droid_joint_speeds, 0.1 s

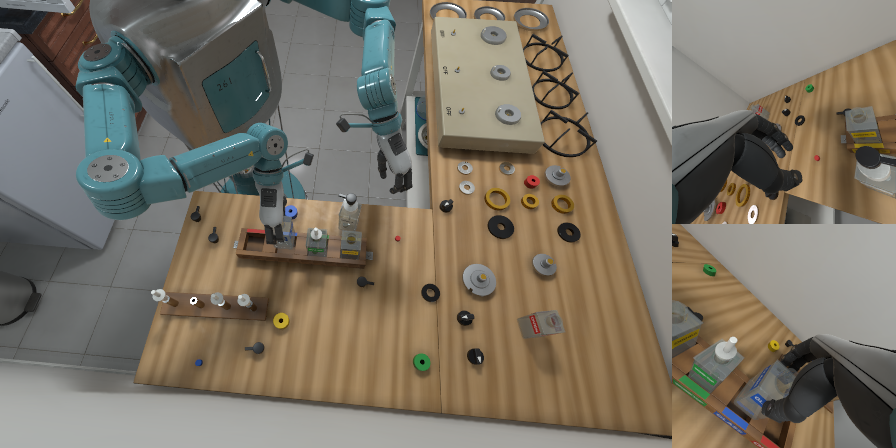R joints 102 39 -106 116 62 -103 134, 473 -232 153, 0 0 -100, 53 -85 0, 46, tips 15 15 125, 24 76 125, 6 76 125. L joints 95 12 -86 70 62 -66 46, 629 8 213, 0 0 -100, -96 29 0, 30, tips 15 -24 124, 24 -69 126, 6 -70 126. Torso joints 319. Base. Camera 786 -422 893, -25 34 -90, 80 61 1

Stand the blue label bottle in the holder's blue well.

[-0.06, -0.37, -0.14, -0.30, 0.00, -0.21, -0.14, 0.67, 0.000, 0.000, 0.000, 0.000, 0.000, 0.000, 0.000, 0.000, 0.000, 0.00, 0.00, 0.00, -0.02, 0.01, 0.01, -0.02, 0.69, 0.000, 0.000, 0.000, 0.000, 0.000, 0.000, 0.000, 0.000, 0.000, -0.001, 0.000, 0.000, 0.00]
